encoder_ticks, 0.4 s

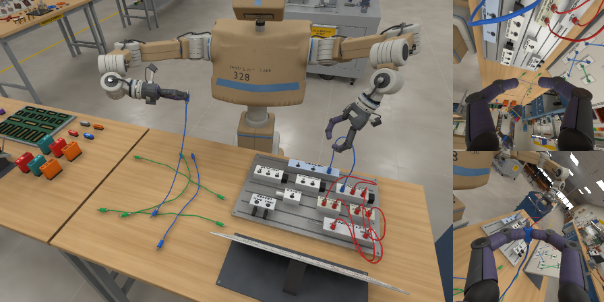R joints 106 48 -90 71 -47 78 108, 438 -186 394, -19 96 -21, 73 29 62, 6, tips 0 -12 129, 0 11 130. L joints 128 44 -114 83 -69 40 -27, 469 272 276, 13 -45 -88, 96 27 0, 30, tips 0 23 130, 0 -23 131. Torso joints 473. Base. Camera 1178 94 871, -72 -16 -68, -18 98 -4
3252,2598,1019,2855,1518,2931,3277,6,0,-12,129,0,11,130,3502,2551,752,2993,1267,2509,1740,30,0,23,130,0,-23,131,473,0,0,2048

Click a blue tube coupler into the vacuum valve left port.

3316,2571,1026,2800,1492,2965,3320,0,0,2,120,0,-11,115,3448,2491,876,3139,1315,2432,1930,30,0,23,130,0,-24,131,473,0,0,2048
